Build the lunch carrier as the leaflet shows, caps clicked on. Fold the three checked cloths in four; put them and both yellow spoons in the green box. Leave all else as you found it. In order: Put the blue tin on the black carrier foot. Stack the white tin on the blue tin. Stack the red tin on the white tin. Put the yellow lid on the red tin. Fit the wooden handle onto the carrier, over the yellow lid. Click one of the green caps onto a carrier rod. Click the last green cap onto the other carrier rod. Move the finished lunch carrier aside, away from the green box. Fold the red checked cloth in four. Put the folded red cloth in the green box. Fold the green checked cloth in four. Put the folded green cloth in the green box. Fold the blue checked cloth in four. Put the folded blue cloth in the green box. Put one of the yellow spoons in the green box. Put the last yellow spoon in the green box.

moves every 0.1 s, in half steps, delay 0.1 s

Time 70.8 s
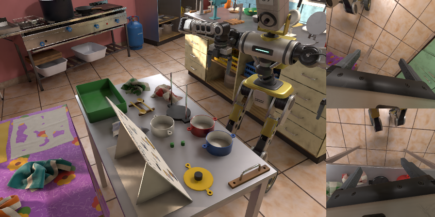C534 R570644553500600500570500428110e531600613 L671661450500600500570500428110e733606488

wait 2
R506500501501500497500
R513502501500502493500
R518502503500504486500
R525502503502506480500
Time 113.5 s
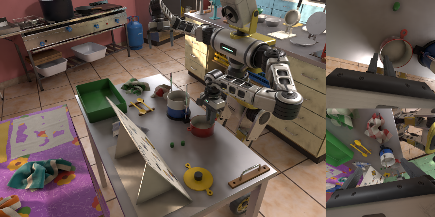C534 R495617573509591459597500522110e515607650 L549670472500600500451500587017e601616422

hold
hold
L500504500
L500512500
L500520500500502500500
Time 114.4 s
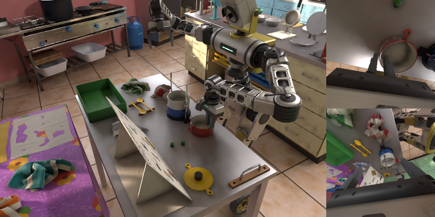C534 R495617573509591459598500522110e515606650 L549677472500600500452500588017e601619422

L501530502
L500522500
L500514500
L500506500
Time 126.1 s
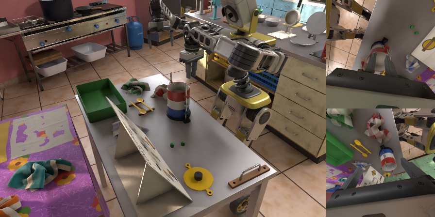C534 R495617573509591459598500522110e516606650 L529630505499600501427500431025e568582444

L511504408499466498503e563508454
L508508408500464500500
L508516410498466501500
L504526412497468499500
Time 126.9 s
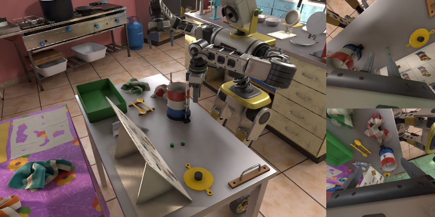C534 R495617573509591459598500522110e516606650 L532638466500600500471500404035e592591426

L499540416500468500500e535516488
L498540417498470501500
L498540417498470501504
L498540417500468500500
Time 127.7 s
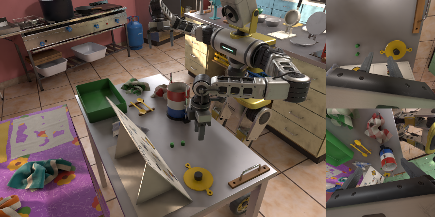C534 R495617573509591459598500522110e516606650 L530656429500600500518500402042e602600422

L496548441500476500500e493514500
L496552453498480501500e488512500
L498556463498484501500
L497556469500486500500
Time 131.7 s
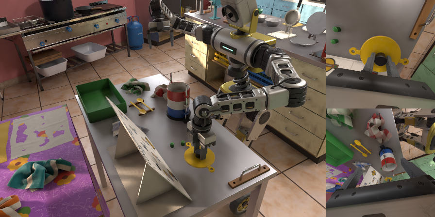C534 R495617573509591459598500522110e516606650 L530666418500600500546500411031e601604422

L497438568
L498438569
L497438570
L497438570
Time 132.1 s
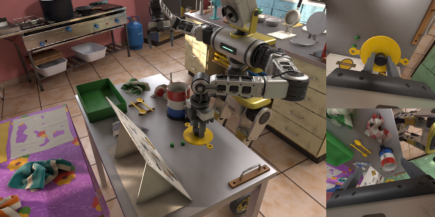C534 R495617573509591459598500522110e516606650 L530652433500600500547500411031e601599422

L498438569e480468510
L498438569e481462512
L496440573
L494446574
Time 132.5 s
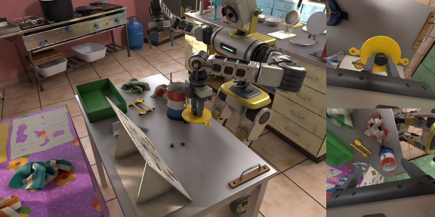C534 R495616573509591459598500522110e516606650 L530638449500600500547500412031e598592424

L491458576
L487470581
L484482588
L481488590e446478531
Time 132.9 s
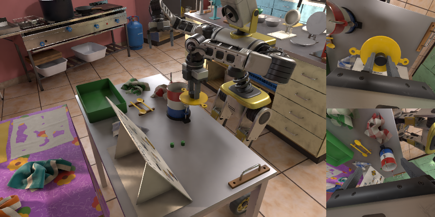C534 R495617573509591459598500522110e516606650 L528630466501600500546499411031e590586428

L479492591e445476537
L479492591e445476541
L479492591
L480492588
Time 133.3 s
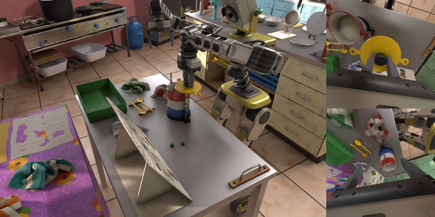C534 R495617573509591459598500522110e516606650 L523628486501600500546499411031e577581436

L480494585
L478496582
L478498575
L479502568e462490549
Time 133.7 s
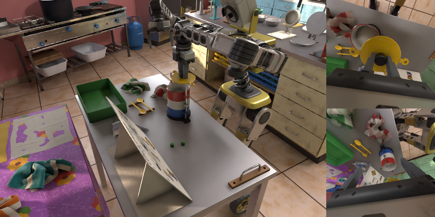C534 R495617573509591459598500522110e516606650 L519627505501600500546499411031e566578448

L479506560e468492546
L481510552e472498541
L486518537
L492522521
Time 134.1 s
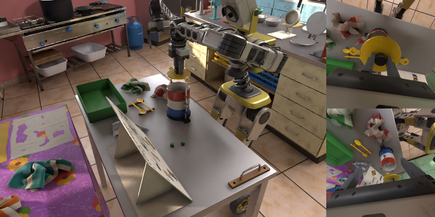C534 R495617573509591459598500522110e516606650 L515629517501600500546500411031e558577458

L496520509
L499516503
hold
L502502499
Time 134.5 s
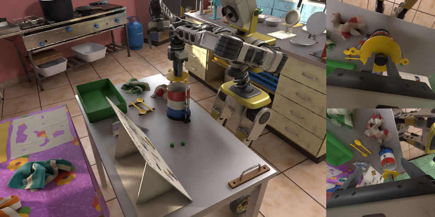C534 R495617573509591459598500522110e516606650 L514633519501600500546500411031e556579461

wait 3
L500500500
L503502501
L504504502
L504506502
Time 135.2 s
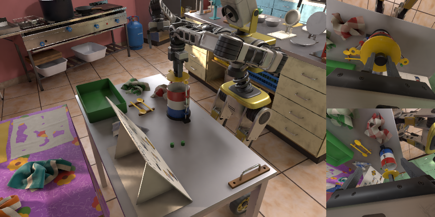C534 R495617573509591459598500522110e516606650 L515634519501600500546500411031e556579460

L503508501
L502510499
L500512500
L500512500
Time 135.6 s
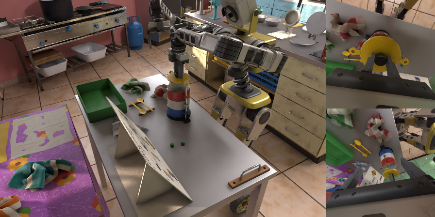C534 R495617573509591459598500522110e516606650 L515636520500600500546500411031e556580460

L500510500
L500510500
L500510500
L500510500
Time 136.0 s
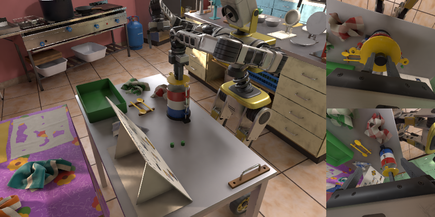C534 R495617573509591459598500522110e516606650 L515638520500600500546500411031e555581460

L500508500
L500506500
L500504500
hold
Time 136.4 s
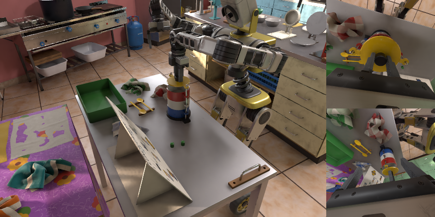C534 R495617573509591459598500522110e516606650 L515640520501600500546500411031e555582460

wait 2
L500500500
L500502500
L500504500
L500508500
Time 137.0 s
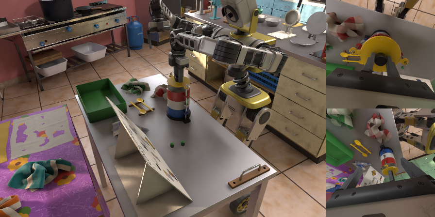C534 R495617573509591459598500522110e516606650 L515641520500600500546500411031e555582459

L500510500
L500510500
L500510500
L500510500
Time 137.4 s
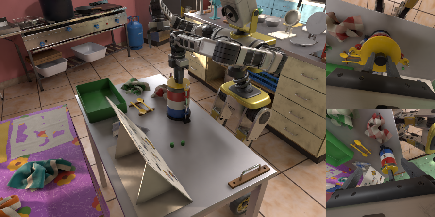C534 R495617573509591459598500522110e516606650 L515643520501600500546500411031e554583459

L500510500
L500510500
L500510500
L500510500
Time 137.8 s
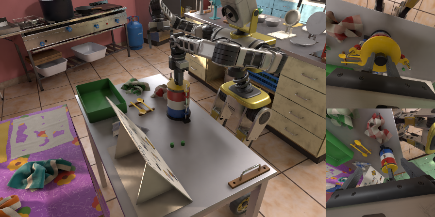C534 R495617573509591459598500522110e516606650 L515645520500600500546500411031e554584459

L500510500
L500510500
L500510500
L500510500
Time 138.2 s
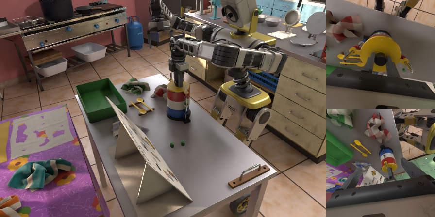C534 R495617573509591459598500522110e516606650 L515648520501600500546500411031e554586459

L500500500
hold
hold
hold
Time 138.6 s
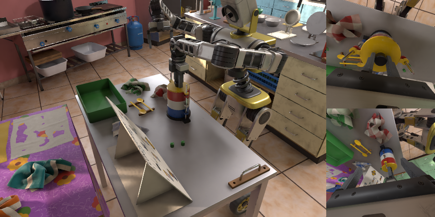C534 R495617573509591459598500522110e516606650 L515648520500600500546500411031e554586459

hold
hold
L500500500500500500515
hold
L502500499
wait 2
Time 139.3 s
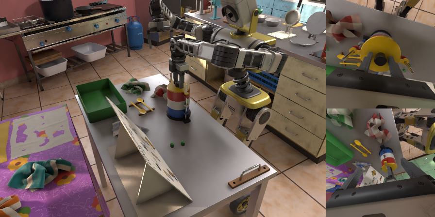C534 R495617573509591459598500522110e516606650 L515648520500600500546500411046e554586459

hold
L500486500
L500470500
L500448500
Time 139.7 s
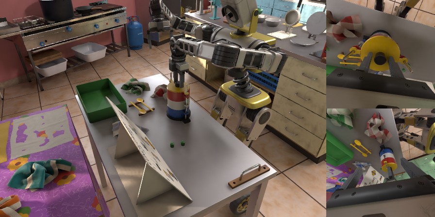C534 R495617573509591459598500522110e516606650 L515646519500600500546500411046e554586459

L501434497
L507434484
L519448469
L530470450
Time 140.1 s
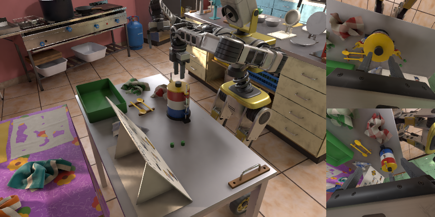C534 R495617573509591459598500522110e516606650 L516633517500600500546500411046e556580458

L539488433500502500500e548496442
L544498423e559500435
L547502421e563508435
L548504423e565514438
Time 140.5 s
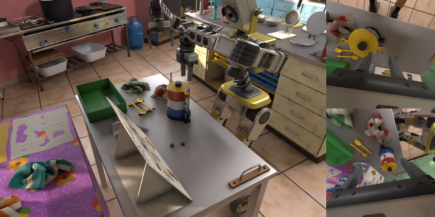C534 R495617573509591459598500522110e516606650 L525630502500600500546500411046e566579446

L547504424e568516443
L546508422e571518448
L546512422e574522452
L547518424e577524457
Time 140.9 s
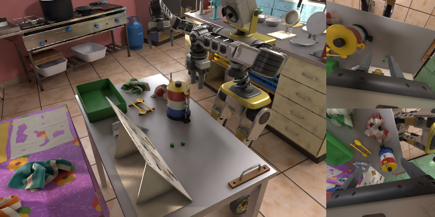C534 R495617573509591459598500522110e516606650 L535632485500600500546500411046e582582433

L545526425
L543530426
L543532426
L543532426
